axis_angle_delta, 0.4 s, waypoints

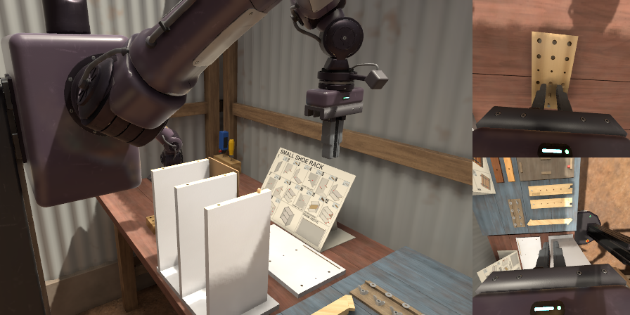R 450 -272 512, 1 -1 -100, -100 -3 -1, 7. L 455 508 75, 0 0 -100, 4 100 0, 20. Base. Camera -72 -705 711, 54 78 -31, 82 -57 1

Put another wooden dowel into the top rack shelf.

right position: 0.0 0.0 0.0; gripper: 0.9
left position: 0.0 -0.5 -2.4; rotation: 0.23 -0.89 -0.40 0.2
base: 0.0 0.0 0.0
